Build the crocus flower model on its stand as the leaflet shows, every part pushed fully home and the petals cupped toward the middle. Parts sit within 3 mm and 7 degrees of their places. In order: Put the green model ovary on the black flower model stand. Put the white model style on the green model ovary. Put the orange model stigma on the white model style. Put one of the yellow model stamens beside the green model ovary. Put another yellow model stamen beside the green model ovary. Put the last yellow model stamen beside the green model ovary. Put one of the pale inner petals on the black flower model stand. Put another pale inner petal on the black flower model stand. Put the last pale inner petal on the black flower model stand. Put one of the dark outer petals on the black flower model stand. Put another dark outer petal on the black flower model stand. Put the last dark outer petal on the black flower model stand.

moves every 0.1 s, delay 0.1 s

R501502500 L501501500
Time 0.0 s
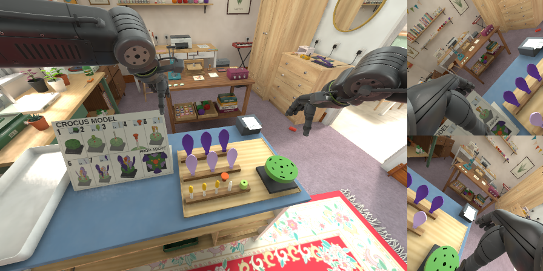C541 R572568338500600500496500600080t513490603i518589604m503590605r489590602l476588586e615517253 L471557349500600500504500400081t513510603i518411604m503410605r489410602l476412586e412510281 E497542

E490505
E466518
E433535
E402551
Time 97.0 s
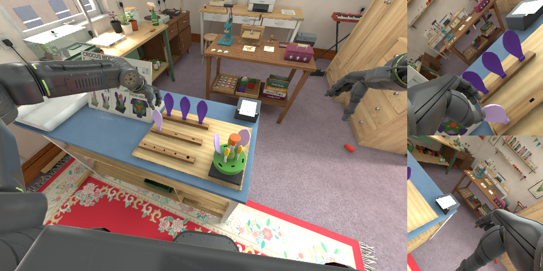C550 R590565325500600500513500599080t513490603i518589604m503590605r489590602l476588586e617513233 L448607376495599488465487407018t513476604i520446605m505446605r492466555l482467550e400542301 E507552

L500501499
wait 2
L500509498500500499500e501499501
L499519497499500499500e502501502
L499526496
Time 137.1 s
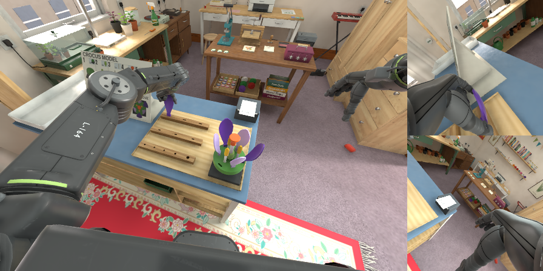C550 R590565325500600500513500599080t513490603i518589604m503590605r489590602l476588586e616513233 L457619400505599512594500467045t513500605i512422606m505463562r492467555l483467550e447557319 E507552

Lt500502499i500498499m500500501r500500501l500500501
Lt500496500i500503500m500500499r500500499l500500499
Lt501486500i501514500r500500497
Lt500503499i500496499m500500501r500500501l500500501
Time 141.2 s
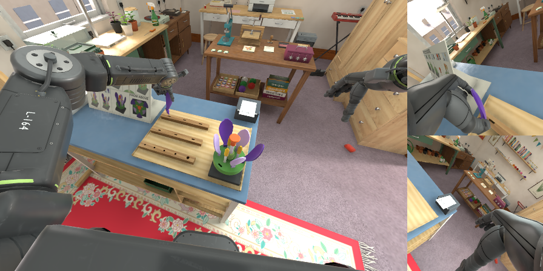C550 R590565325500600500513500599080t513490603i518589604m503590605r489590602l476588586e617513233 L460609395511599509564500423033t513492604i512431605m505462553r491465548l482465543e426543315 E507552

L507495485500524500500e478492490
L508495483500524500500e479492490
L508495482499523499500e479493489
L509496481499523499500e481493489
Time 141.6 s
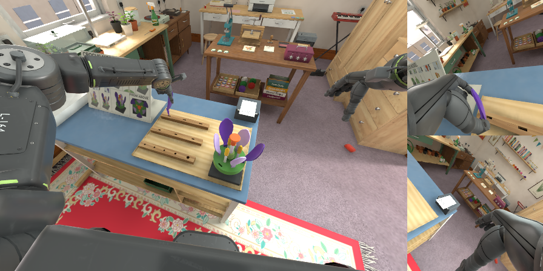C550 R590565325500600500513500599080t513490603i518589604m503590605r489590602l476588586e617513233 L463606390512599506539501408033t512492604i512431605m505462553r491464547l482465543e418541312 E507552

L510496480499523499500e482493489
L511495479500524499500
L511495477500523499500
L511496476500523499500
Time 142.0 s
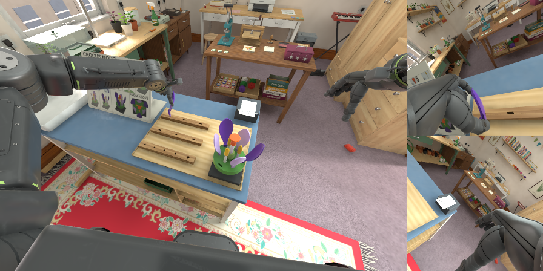C550 R590565325500600500513500599080t513490603i518589604m503590605r489590602l476588586e617513233 L466605383514599501511500401033t512492604i512431605m505462553r491464547l482465543e411540308 E507552

L512496476500523500500
L512495476500524500500
L512495476499524500500
L512496475499523499500e491494492
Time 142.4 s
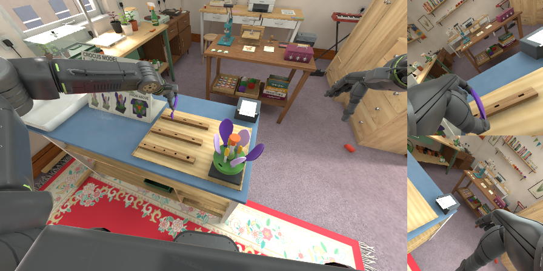C550 R590565325500600500513500599080t513490603i518589604m503590605r489590602l476588586e617513233 L471603375513599498482500402033t512492604i512431605m505462553r491464547l482465543e405540305 E507552

L513496474499523499500
L513496474499523499500
L513496474499523500500
L513496473499524500500
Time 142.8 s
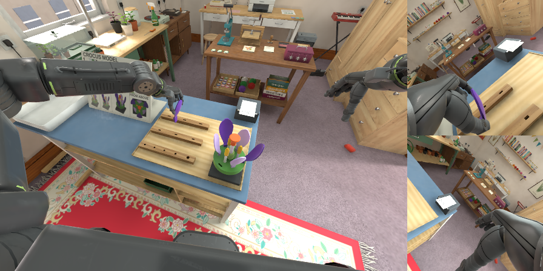C550 R590565325500600500513500599080t513490603i518589604m503590605r489590602l476588586e617513233 L475601366513599494455500411033t512492604i512431605m505462553r491464547l482465543e402539302 E507552

L513496473500524500500
L513496472500524499500
L513497472499523499500
L514497471499523500500
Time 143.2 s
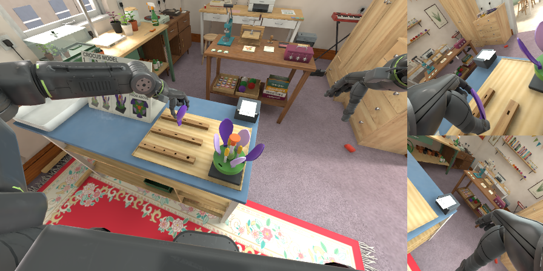C550 R590565325500600500513500599080t513490603i518589604m503590605r489590602l476588586e617513233 L480599356510599491431500428033t512492604i512431605m505462553r491464547l482465543e400541301 E507552

L514496471499523500500
L514496470499524500500e501501501
L514497469499524500500e503499502
L514496469499524500500
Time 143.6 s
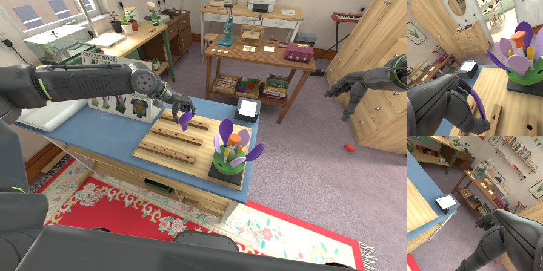C550 R590565325500600500513500599080t513490603i518589604m503590605r489590602l476588586e617513233 L485598346507599488413500450033t512492604i512431605m505462553r491464547l482465543e399543301 E507552

L515496469499523500500
L515496468499523500500
L515496467499523500500
L516496467499524500500
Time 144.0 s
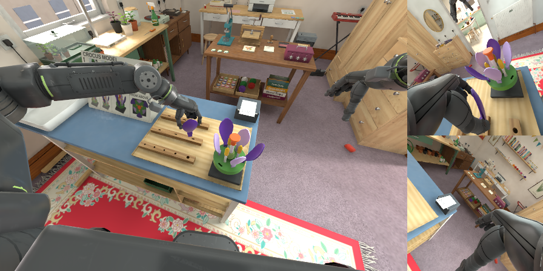C550 R590565325500600500513500599080t513490603i518589604m503590605r489590602l476588586e617513233 L490595335503599486403500477033t512492604i512431605m505462553r491464547l482465543e401543303 E507552

L516496467499524500500
L516496466499524500500e513496509
L516497468499523499500e516495510
L517498470499523499500
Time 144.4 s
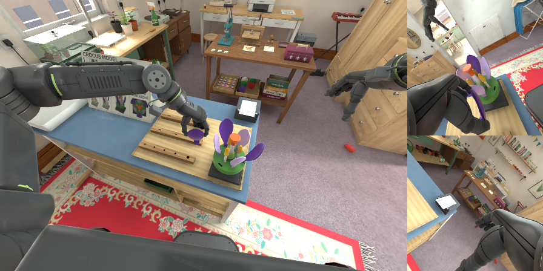C550 R590565325500600500513500599080t513490603i518589604m503590605r489590602l476588586e617513233 L495594323498599485400499507033t512492604i512431605m505462553r491464547l482465543e405544305 E507552

L517500473499523500500
L516501477500523500500
L516503481500523500500t502481498
L516504484500523500500
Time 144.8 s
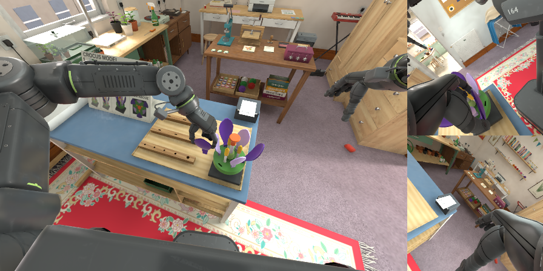C550 R590565325500600500513500599080t513490603i518589604m503590605r489590602l476588586e617513233 L501593314494599486406499535033t512492604i512431605m505462553r491464547l482465543e412545310 E507552

L516506486499523500500e529501513
L516507489499523500500e532496512
L515509492500523500500
L515509494500522500500
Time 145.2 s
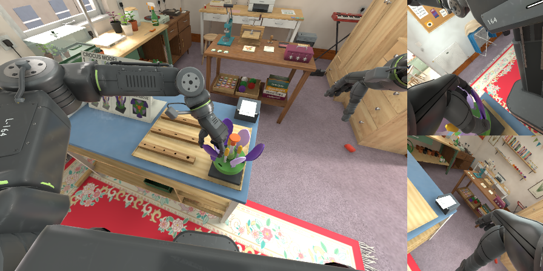C550 R590565325500600500513500599080t513490603i518589604m503590605r489590602l476588586e616513233 L507595309490599488420500560034t512492604i512431605m505462553r491464547l482465543e422546314 E507552

L512508496500517500500
hold
hold
hold
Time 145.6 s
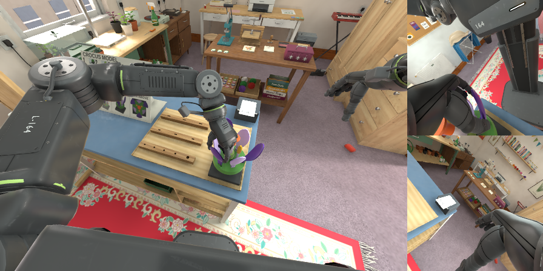C550 R590565325500600500513500599080t513490603i518589604m503590605r489590602l476588586e616513233 L511597308488599490435500576034t512492604i512431605m505462553r491464547l482465543e431548317 E507552

hold
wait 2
L499501500
hold
hold
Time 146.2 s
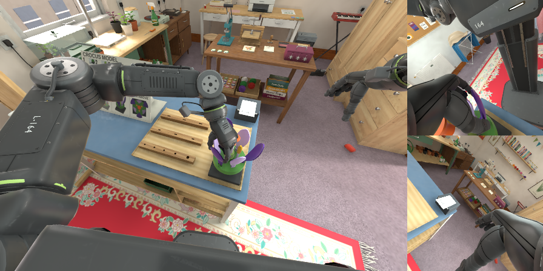C550 R590565325500600500513500599080t513490603i518589604m503590605r489590602l476588586e616513233 L511597308488599490435500576034t512492604i512431605m505462553r491464547l482465543e432548317 E507552

L498501499500501500500
hold
L499501499
hold
L500502499
L500503499
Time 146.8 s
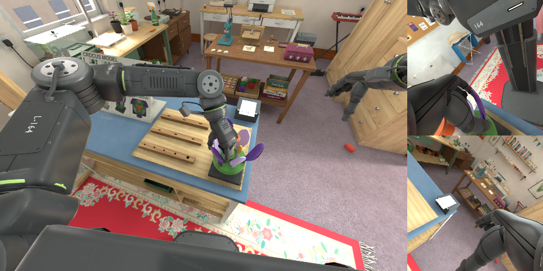C550 R590565325500600500513500599080t513490603i518589604m503590605r489590602l476588586e616513233 L511597308488599490436500577034t512492604i512431605m505462553r491464547l482465543e432548317 E507552

L499504499
L499504499
L499504499
L499504499
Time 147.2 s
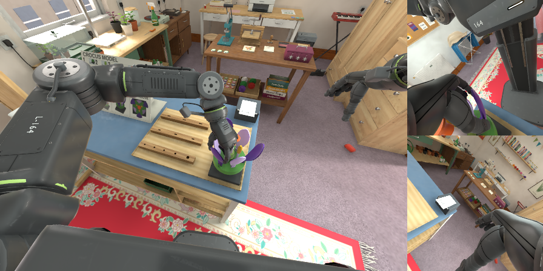C550 R590565325500600500513500599080t513490603i518589604m503590605r489590602l476588586e616513233 L511598308488599490436500577034t512492604i512431605m505462553r491464547l482465543e432549317 E507552

L499504499
L499505499
hold
hold
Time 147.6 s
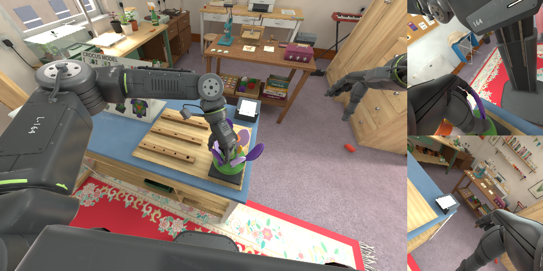C550 R590565325500600500513500599080t513490603i518589604m503590605r489590602l476588586e616513233 L511600308488599490436500577034t512492604i512431605m505462553r491464547l482465543e432550318 E507552

hold
hold
L498504499
L498508499500500499500
L498510499
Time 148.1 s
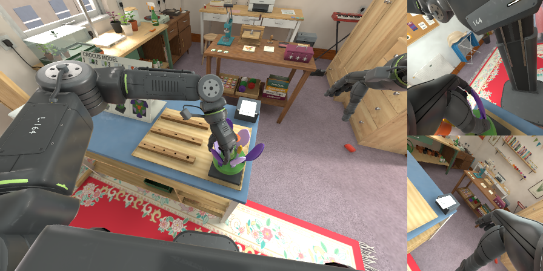C550 R590565325500600500513500599080t513490603i518589604m503590605r489590602l476588586e616513233 L511600308488599490436500577034t512492604i512431605m505462553r491464547l482465543e432550318 E507552

L498510499
L498507500
hold
L499502499
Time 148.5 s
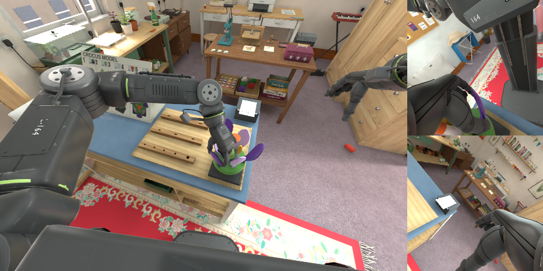C550 R590565325500600500513500599080t513490603i518589604m503590605r489590602l476588586e616513233 L511603308488599490436500577034t512492604i512431605m505462553r491464547l482465543e432552318 E507552

hold
L499501499
Lt500486499i501513499
Lt500495500i501505500
L499500499t500501500i500499500
Lt500501500i500499500
L499500499t500502500i500498500
Lt500502500i500498500e501493500
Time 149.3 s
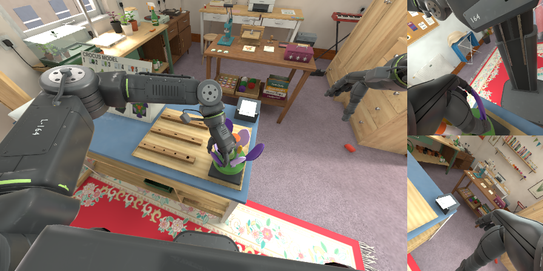C550 R590565325500600500513500599080t513490603i518589604m503590605r489590602l476588586e616513233 L511603308488599490436500577036t513494604i512429605m505462553r491464547l482465543e432552318 E507552

L499499500t500505500i500494500m500500501r500501501l500500501
L500492500i500494500m500501505l501502502
L501483501m500502506r500502505l500502504
L502475502m500501506r500501504l500501503
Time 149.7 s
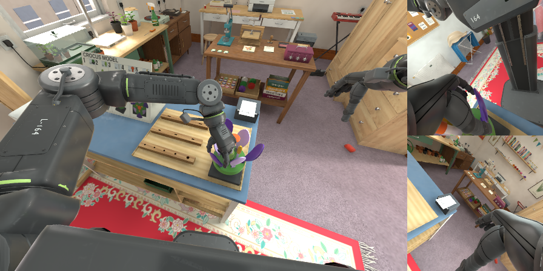C550 R590565325500600500513500599080t513490603i518589604m503590605r489590602l476588586e616513233 L511603308488599490436500577043t512498605i512424606m505463554r491465548l482466544e432551318 E507552

L501471501m500500505l500500502e500480498
L494466494r500500502l501500501e494477496
L484463486l501500501e482475492
L473460480501500499500r500500502l500500501e471475488
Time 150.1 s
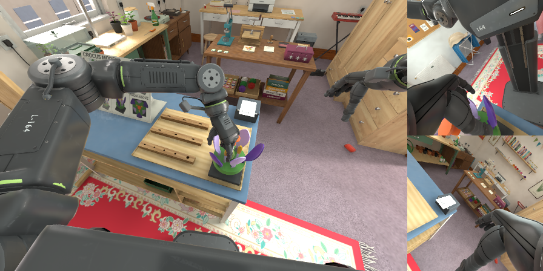C550 R590565325500600500513500599080t513490603i518589604m503590605r489590602l476588586e616513233 L511592308488599490436500577045t513500604i512422605m505464561r492466552l482467547e432546317 E507552

L466459476501500498500l500500501e464477484
L463459474501500498500r500500502l500500501e461478481
L463460473501500498500l500500501e463480479
L465459473501500498500l500500501e466479477
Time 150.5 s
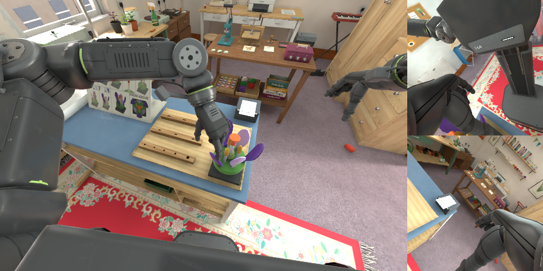C550 R590565325500600500513500599080t513490603i518589604m503590605r489590602l476588586e617513233 L501578301491599492436500577045t513500604i512422605m505463562r492466554l482467548e420538312 E507552

L467460474501500499500r500500501l500500501
L471467478
L476477482500500500500l501500501
L485488489
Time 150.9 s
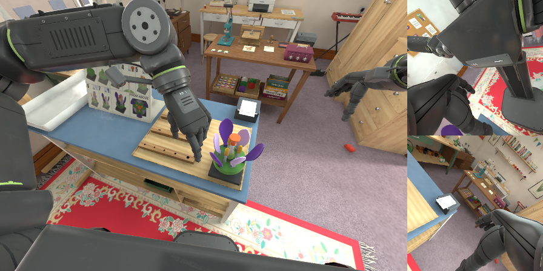C550 R590565325500600500513500599080t513490603i518589604m503590605r489590602l476588586e617513233 L490563293493600494436500576045t513500604i512422605m505463562r492466555l482467549e408533305 E507552

hold
hold
hold
hold
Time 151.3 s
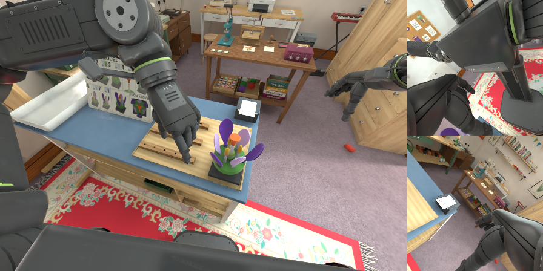C550 R590565325500600500513500599080t513490603i518589604m503590605r489590602l476588586e617513233 L486560290493600494436500576045t513500604i512422605m505463562r492466555l482467550e405532302 E507552

hold
hold
hold
hold
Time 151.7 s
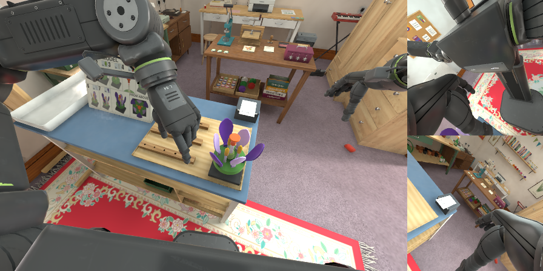C550 R590565325500600500513500599080t513490603i518589604m503590605r489590602l476588586e617513233 L486560290493600494436500576045t513500604i512422605m505463562r492466555l482467550e405532302 E507552

hold
hold
hold
hold
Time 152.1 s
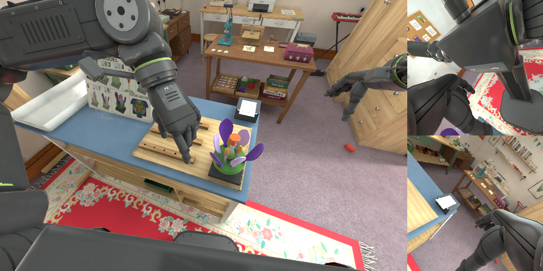C550 R590565325500600500513500599080t513490603i518589604m503590605r489590602l476588586e617513233 L486560290493600494436500576045t513500604i512422605m505463562r492466555l482467550e405532302 E507552

done
